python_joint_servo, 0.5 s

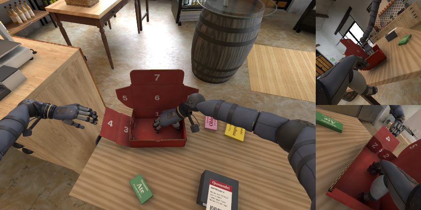R joints 54 30 -82 80 -88 48 123, 484 -43 816, 1 1 -100, -5 100 1, 72, tips 16 2 124, 21 89 125, 4 89 125, -13 90 122, -27 91 108. L joints 29 48 -32 59 126 -87 -106, 479 312 884, 3 -53 -85, -2 85 -53, 70, tips 15 -4 124, 21 -89 126, 4 -89 125, -12 -90 122, -27 -89 109. Torso joints 775. Base. Head 0 52. Camera 121 1 1480, 62 0 -79, 0 -100 0
right.servo_j([0.935, 0.523, -1.435, 1.400, -1.534, 0.844, 2.153])
right.gripper.move(0.072)
right.move_thumb(0.016, 0.002, 0.124)
right.move_index(0.021, 0.089, 0.125)
right.move_middle(0.004, 0.089, 0.125)
right.move_ring(-0.013, 0.090, 0.122)
right.move_little(-0.027, 0.091, 0.108)
left.servo_j([0.499, 0.839, -0.566, 1.027, 2.199, -1.518, -1.845])
left.gripper.move(0.070)
left.move_thumb(0.015, -0.004, 0.124)
left.move_index(0.021, -0.089, 0.126)
left.move_middle(0.004, -0.089, 0.125)
left.move_ring(-0.012, -0.090, 0.122)
left.move_little(-0.027, -0.089, 0.109)
torso.move(0.775)
base.move(0.000, 0.000, 0.000)
head.move(-0.001, 0.909)

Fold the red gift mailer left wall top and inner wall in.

right.servo_j([0.911, 0.514, -1.430, 1.361, -1.512, 0.838, 2.104])
right.gripper.move(0.057)
right.move_thumb(0.015, 0.007, 0.124)
right.move_index(0.021, 0.088, 0.125)
right.move_ring(-0.013, 0.089, 0.121)
right.move_little(-0.027, 0.092, 0.109)
left.servo_j([0.397, 0.751, -0.546, 1.073, 2.234, -1.368, -1.949])
left.move_middle(0.004, -0.088, 0.126)
left.move_ring(-0.012, -0.089, 0.122)
left.move_little(-0.027, -0.092, 0.108)
base.move(0.000, 0.000, -0.001)
head.move(0.002, 0.908)
